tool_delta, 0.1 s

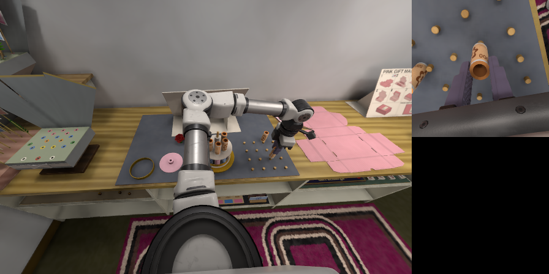R 328 520 390, 0 100 1, -16 1 -99, 23. Base. Head -3 48. Camera 614, 0 74 67, 100 0 0

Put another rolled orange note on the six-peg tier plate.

R475493472500500509498 B500500500
